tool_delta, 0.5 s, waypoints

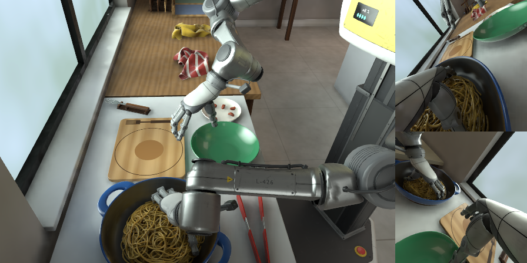R 9 567 665, 0 100 0, -92 0 -40, 104, tips 9 -10 133, 25 112 135, 7 113 135, -11 113 131. L -34 689 421, -1 100 0, 54 1 -84, 104, tips 6 38 116, 25 -138 116, 7 -140 115, -12 -140 112. Base. Camera 705, 1 65 76, 100 -2 0

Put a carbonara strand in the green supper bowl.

R501500500500500500500 L500500496499500500500t500492509i500511509m500509508r500510509 B500500501
